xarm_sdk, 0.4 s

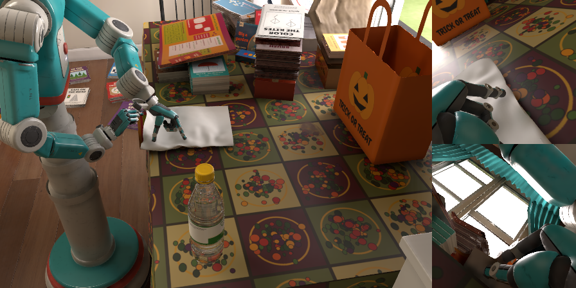R 257 -55 799, 87 42 -26, 26 6 96, 0, tips 10 27 83, 11 34 83, 4 29 46, -7 26 41, -14 26 37. L 331 -198 819, -1 -48 -88, -100 3 -1, 44, tips 9 9 81, 14 -68 83, 4 -23 48, -6 -23 42, -13 -23 39. Camera 326 -1000 1432, 12 77 -63, 99 -16 -1
right.set_servo_cartesian([257.1, -54.6, 798.7, 105.2, -3.3, 114.9])
right.set_gripper_position(0)
right.move_thumb(10.3, 26.6, 83.2)
right.move_index(11.4, 33.7, 82.9)
right.move_middle(3.8, 29.1, 45.8)
right.move_ring(-6.5, 26.5, 40.6)
right.move_little(-13.9, 25.6, 36.6)
left.set_servo_cartesian([330.9, -198.2, 819.1, -179.5, -28.4, -92.1])
left.set_gripper_position(593)
left.move_thumb(8.6, 8.6, 80.8)
left.move_index(14.0, -68.1, 82.5)
left.move_middle(3.7, -23.0, 47.7)
left.move_ring(-6.2, -22.7, 41.6)
left.move_little(-13.2, -22.8, 38.7)

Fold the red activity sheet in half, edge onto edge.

right.set_servo_cartesian([257.3, -52.3, 799.1, 105.2, -3.4, 114.9])
right.move_thumb(11.1, 38.6, 79.3)
right.move_index(12.9, 23.4, 79.0)
right.move_middle(3.8, 29.1, 44.4)
right.move_ring(-6.5, 27.4, 39.3)
right.move_little(-13.9, 26.1, 35.5)
left.set_servo_cartesian([327.6, -198.9, 801.4, -179.5, -29.1, -91.2])
left.set_gripper_position(560)
left.move_thumb(8.7, 5.8, 81.9)
left.move_index(14.1, -69.0, 82.5)
left.move_middle(3.7, -22.7, 48.3)
left.move_ring(-6.6, -22.2, 42.2)
left.move_little(-12.5, -23.0, 38.9)
